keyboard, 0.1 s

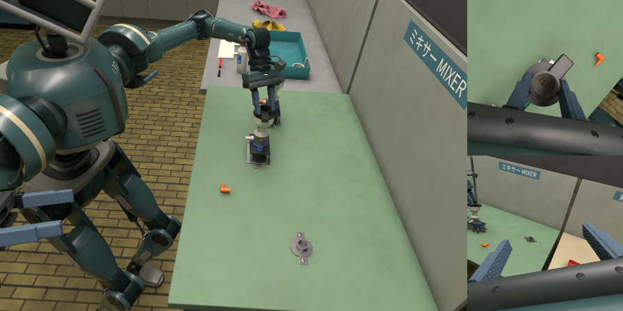R -244 418 329, 96 7 28, 28 -43 -86, 110. L 128 582 884, 18 91 -36, -89 0 -45, 41. Base. Camera 775, 3 66 75, 100 -5 0

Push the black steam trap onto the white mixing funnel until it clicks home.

L> x6
